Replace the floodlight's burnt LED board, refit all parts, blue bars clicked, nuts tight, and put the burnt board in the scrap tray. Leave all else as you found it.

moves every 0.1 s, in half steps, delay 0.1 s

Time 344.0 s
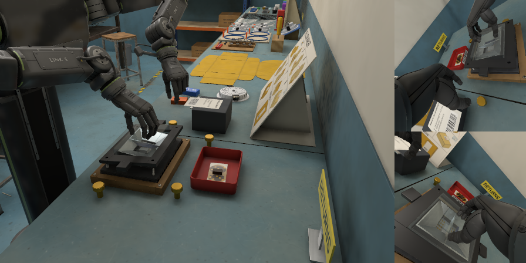C528 R462596426505600499596495472038t512509605i517559603m503560603r489561602l476559592e393537373 L480590469500600500452500588022t513484605i513437605m505463562r492466556l482467550e481520559

R497536500
hold
Rr500498500
Rt502529493i500484496m500491497r501495499
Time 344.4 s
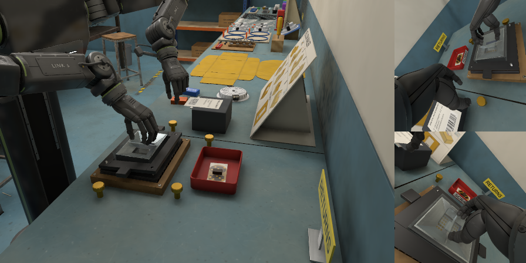C528 R462601425502600500596498472038t513511604i517562605m503562605r489562602l476559592e393539373 L480591469500600500452500588022t513484605i513437605m505463562r492466556l482467550e481520559

hold
hold
Rt500514498i500491498m501495499r500497499 L522502479500504500500
Rt499500500i499500500m500500501r499500500 L550504453500510500500
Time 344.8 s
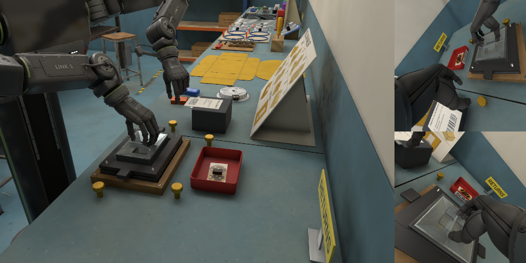C528 R462601426500600500596500472039t513511604i518562605m503562605r490562602l476559592e394539373 L481591468500600500452500588022t513484605i513437605m505463562r492466556l482467550e482520559

R499496498t500499500i500501500m500501500r500501500l500501500 L578508428500516500500
R499492498t500499500i500502500m500502500r500502500l500502500 L592508413500520500500
R497484500t500499500i500502500m500502500r500503500l500503500e500486500 L599514407499522498500e521512407
R496474498499498498500t500498500i500503500m500503500r500503500l500504500 L596522409499524498500e520528408
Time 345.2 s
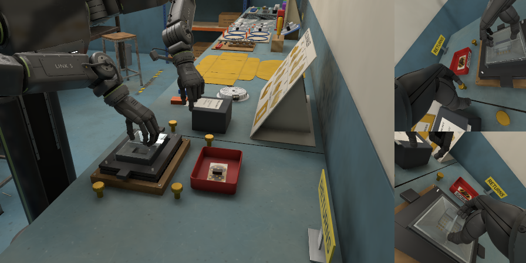C528 R462600425500600500596500472044t513508604i518564605m503564605r489564602l476561592e394538373 L495592455499600501462499592022t513484605i513437605m505463562r492466556l482467550e485519546

R487464485500486500500t500494500i500508500m500508500r500509500l500513500 L573546431499522498500e517548423
R476456465500470500500i500509500m500510500r500510500l500515499 L545564457499520498500e512550443
R455466436500450500500t500497500i500507500 L519562482497514497500e507540468
R439480411500432500500 L505542493
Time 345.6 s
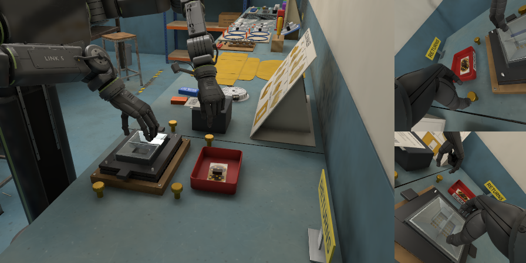C528 R460595422500600500598500482057t513503604i518572605m503573606r489573603l476575592e390534371 L505600446499600501472499596022t513484605i513437605m505463562r492466556l482467550e487524536

R427494394500422500500
R424498387500416500500
R426504387502416499500t500501500 L498502501500500500500
R433514392502418499500
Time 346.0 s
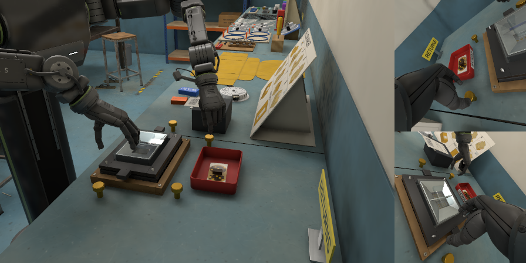C528 R448594405499600499596502526059t513503604i518574605m503575606r489575602l476577591e365530365 L505604445500600500474500597022t513484605i513437605m505463562r492466556l482467550e487527534

R452538420502424496500
R470558452502434499500
R486556480502452499500
R495540494500470500500
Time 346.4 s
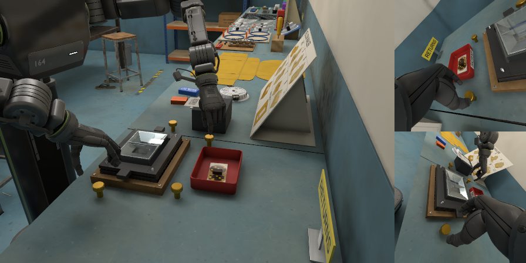C528 R440601392500600501575500566058t513504604i518574605m503575606r489575602l476577591e354535364 L505604445500600500474500597022t513484605i513437605m505463562r492466556l482467550e487527534

hold
hold
hold
R500500503
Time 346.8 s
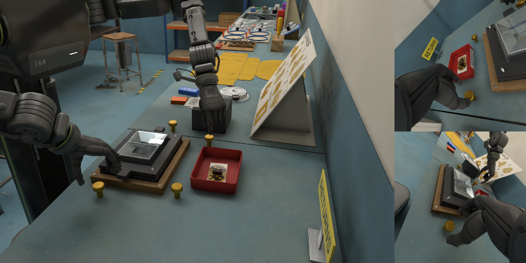C528 R440604391500600501571499570058t513504604i518574605m503575606r489575602l476577591e355536364 L505604446500600500474500597022t513484605i513437605m505463562r492466556l482467550e487527534

R500500503
hold
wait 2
Rt500498500i500503500m500495499r500499500
Rt500494500i498507500m500481492r500485496l501493502
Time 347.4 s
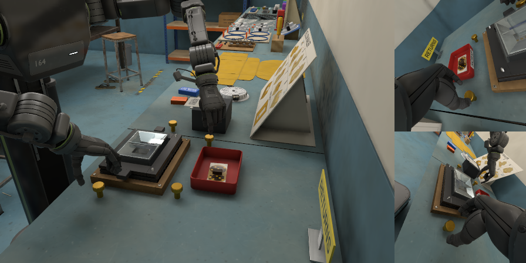C528 R440604392500600500571500570058t513504604i518574605m503575606r489575602l476577591e356536364 L505604446500600500474500597022t513484605i513437605m505463562r492466556l482467550e487527534

Rt500489500i496512500m501468477r501466482l503475499
Rt500488499i496511499m502469466r502462462l506457482
Rm502482467r502476460l505464461
Rt500496499i499503499r501492476l502483464
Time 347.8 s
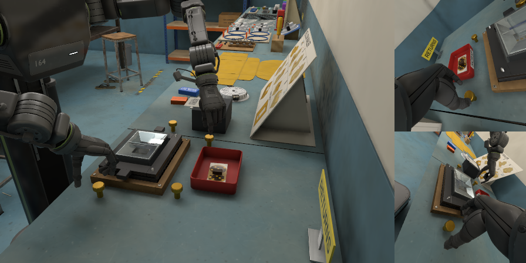C528 R440604392500600500571500570059t513493604i514586605m504543583r490541584l480549589e356536364 L505604446500600500474500597022t513484605i513437605m505463562r492466556l482467550e487527534

Rm500499492
Rm500500497r500500498l500502493
R498502501t500502501i499497501r500500496l500501496 L500502503
R498516501t500508501i499491501 L504516505
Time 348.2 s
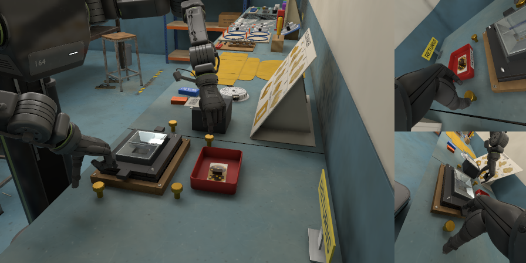C528 R440604392500600500571500570060t513490603i513589604m505537563r491533559l482532553e356536364 L505604446500600500474500597022t513484605i513437605m505463562r492466556l482467550e487527534

R497532500t500512501i500488501e513506500 L509532505
R497538500t500511500i500488500 L509540505
R498536501t500507500i500489500 L505536503
R498524501t500504499i500488500 L500524503
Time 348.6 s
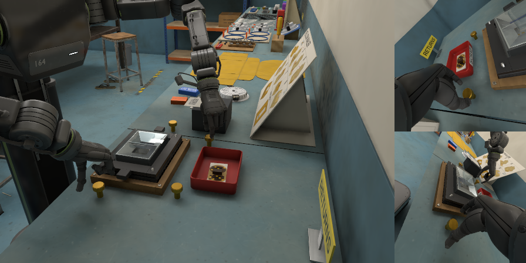C528 R440608391500600501571500570044t513500606i513576605m505537562r491533556l482533550e357537364 L506608446500600500474500597022t513484605i513437605m505463562r492466556l482467550e488530534

R497514503t500504498i500493500 L497514503
Rt500509500i500495500
Rt500510500i500497500
Rt500502500i500495500
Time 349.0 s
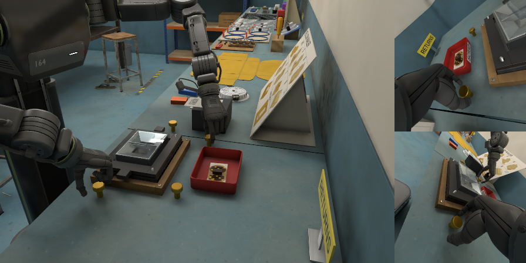C528 R440611391500600500571500570031t513507604i513565605m505537562r491533556l482533550e357538364 L507611446500600500474500597022t513484605i513437605m505463562r492466556l482467550e488532533

Rt500509499i501486498m500500498r500501498l501500498
Rt500502500i500499500m500499500r500501500l501500500 L498498501
Rt500507499i500496499
Rt499500500i499507501m500500501r500500501l500500501
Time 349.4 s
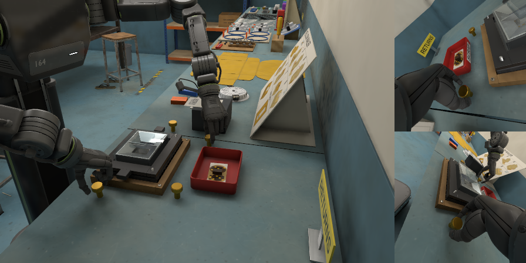C528 R440612391500600500571500570019t513516604i513558605m505536562r491534555l482533550e357538364 L507612446500600500474500597022t513484605i513437605m505463562r492466556l482467550e488532533

hold
hold
R500500500t500505500i500495500 L498500501t500495500i500504500
R499502498 L498502501
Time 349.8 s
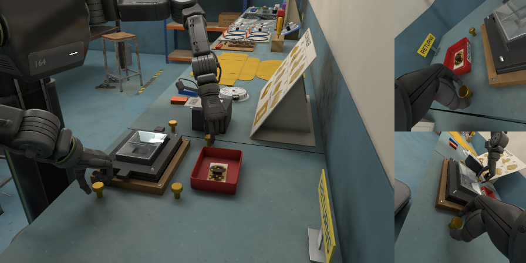C528 R440611391500600500571500570021t512516604i512563606m505537562r491534556l482533550e357538364 L507611446500600500474500597022t513484605i513437605m505463562r492466556l482467550e488532533

Ri500494500 Lt499495500i499504500
R497500500t500504500i500494500 Lt499495500i499504500
Ri500499499 Lt500495500i500504500
Rt500501500i500496499 Lt500495500i500505500
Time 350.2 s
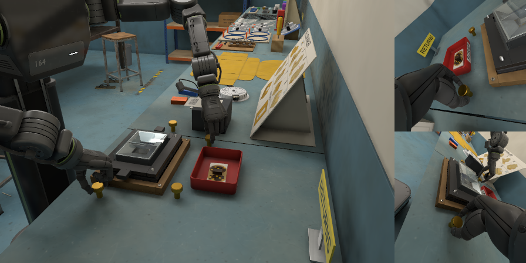C528 R440612391500600500571500570013t513521604i512557606m505537562r491534556l482533550e357538364 L507612446500600500474500597013t512478605i513441605m505463562r492466556l482467550e488532533

Rt501507498i501491497m500500499r500500498l500500499 Lt500498499i500502499
R498494501500496500500t501512497i502485496m500500497l501500498 Lt501493498i501508498m500500499r500500499l500500499
R498468501498478501500t501515496i502485496r500500497 Lt502487496i502513496m501500497r500500497l501500498
R500436503499454498500m500500497l501500498 L500494503500498500500t502485495i502515496
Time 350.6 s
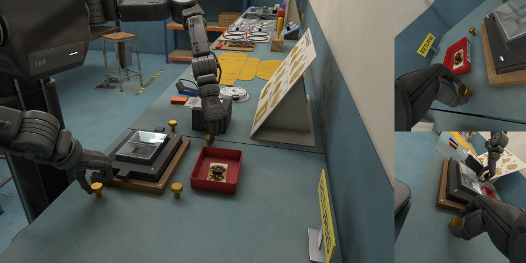C528 R440612391500600501571500571011t513522604i513555605m505537561r491534554l482533549e357538364 L507612446500600500474500597012t512477605i513443605m505463562r492466555l482467550e488532533

R501412510499430498500m500500497r500500498l501500498 L498476504500482500500m500500497l501500498
R501406520500414500500t502515496r500500498l500500498e551476502 L498454504500462500500t501486496m500500497r500500498l500500498
R502424546500406500500m500500497r500500498l500500498e571480504 L497438503500438500500r500500498l500500498
R504448570500404500500e586484509 L497432500500424500500m500500497r500500498l500500498
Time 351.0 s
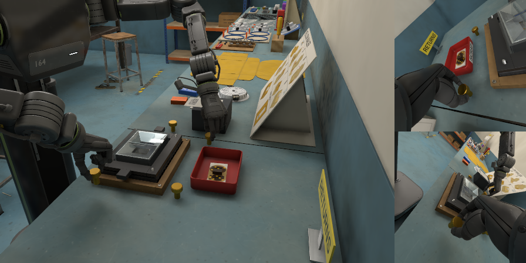C528 R440600392500600500544500590011t512522604i513554605m505537557r492534552l483533547e361536364 L507609446500600501466499594010t513476604i513443605m505463558r492466552l483467547e488530534

R505472587500408500500m500500498r500500498l500500498e592492514 L493432498499414498500
R505486587500418500500t501515496m500500498r500500498e595488520 L483436496499412498500m500500498r500500498l500500498
R504496567501440502500e572486518 L466448494499410498500m500500498r500500498
R501498541501464502500e551484515 L451464491499412498500
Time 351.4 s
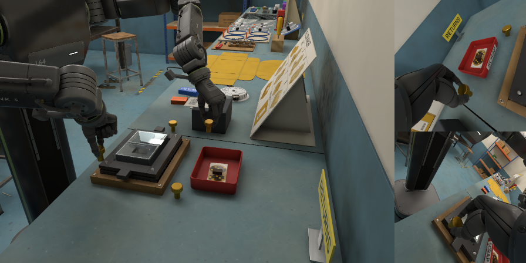C528 R441594404501600500492500600011t513522604i513554605m505537555r492534550l482533545e375533366 L506598446500600501428499569011t513476604i513444605m505463555r492467550l482467545e487525533

Rm500501499r500501498l500501499 L439480489500412500500e491482414
R499498506500494500500 L433490488500412500500m500499499r500499499l500499499e480460395
L430496488501412502500e466444378
R498500501 L431498490503412500500e453436375
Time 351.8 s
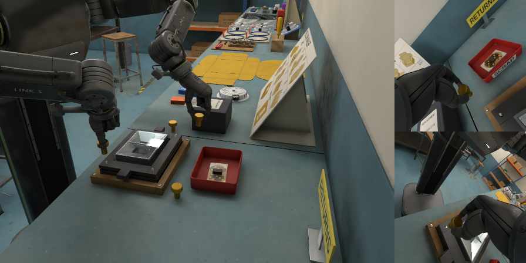C528 R441593409500600500476500597012t513522604i513554605m505538553r492534548l482534544e381531368 L497594444500600499403500525011t513476604i513444605m505463554r492466549l482466544e486522521

L434498490503412500500e438436369
L437498493502416499500r499499499l500499499e429440377
L451498494500434500500e439454408
L466498497500458500500e458472444
